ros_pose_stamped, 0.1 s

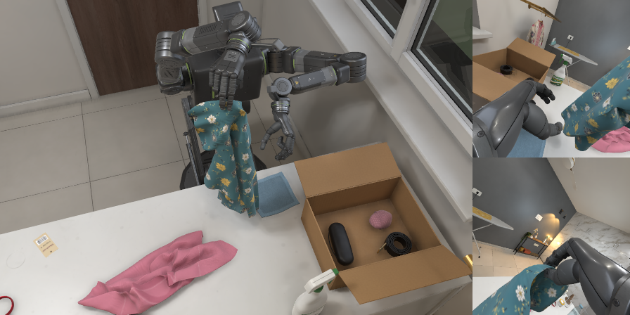R 561 -139 595, 50 -35 -79, 65 -45 61, 0, tips 14 37 125, 24 50 126, 7 51 127, -10 43 56, -22 42 51. L 503 28 265, 44 -71 -55, -85 -53 0, 50, tips 15 -14 124, 24 -79 125, 6 -79 125, -10 -40 66, -21 -39 59. Camera 1321 -344 1401, -58 18 -80, 29 96 0
right_pose: {position: {x: 0.5608, y: -0.1386, z: 0.5953}, orientation: {x: 0.839, y: 0.438, z: 0.147, w: 0.288}}
right_gripper: {position: 0.0000}
right_thumb: {thumb_x: 0.0142, thumb_y: 0.0366, thumb_z: 0.1254}
right_index: {index_x: 0.0244, index_y: 0.0503, index_z: 0.1255}
right_middle: {middle_x: 0.0072, middle_y: 0.0511, middle_z: 0.1273}
right_ring: {ring_x: -0.0100, ring_y: 0.0432, ring_z: 0.0559}
right_little: {little_x: -0.0217, little_y: 0.0417, little_z: 0.0510}
left_pose: {position: {x: 0.5032, y: 0.0283, z: 0.2653}, orientation: {x: 0.770, y: -0.426, z: 0.416, w: 0.230}}
left_gripper: {position: 0.0497}
left_thumb: {thumb_x: 0.0149, thumb_y: -0.0144, thumb_z: 0.1242}
left_index: {index_x: 0.0240, index_y: -0.0790, index_z: 0.1253}
left_middle: {middle_x: 0.0064, middle_y: -0.0792, middle_z: 0.1253}
left_ring: {ring_x: -0.0098, ring_y: -0.0404, ring_z: 0.0664}
left_little: {little_x: -0.0215, little_y: -0.0389, little_z: 0.0594}

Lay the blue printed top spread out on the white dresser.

right_pose: {position: {x: 0.5607, y: -0.1388, z: 0.5955}, orientation: {x: 0.839, y: 0.438, z: 0.147, w: 0.288}}
right_thumb: {thumb_x: 0.0221, thumb_y: 0.0837, thumb_z: 0.0977}
right_index: {index_x: 0.0170, index_y: 0.0283, index_z: 0.1133}
right_middle: {middle_x: 0.0033, middle_y: 0.0267, middle_z: 0.1107}
right_ring: {ring_x: -0.0101, ring_y: 0.0435, ring_z: 0.0556}
right_little: {little_x: -0.0211, little_y: 0.0409, little_z: 0.0512}
left_pose: {position: {x: 0.5032, y: 0.0284, z: 0.2653}, orientation: {x: 0.770, y: -0.426, z: 0.416, w: 0.231}}
left_gripper: {position: 0.0500}
left_thumb: {thumb_x: 0.0151, thumb_y: -0.0141, thumb_z: 0.1242}
left_index: {index_x: 0.0240, index_y: -0.0792, index_z: 0.1253}
left_middle: {middle_x: 0.0064, middle_y: -0.0792, middle_z: 0.1252}
left_little: {little_x: -0.0216, little_y: -0.0389, little_z: 0.0599}
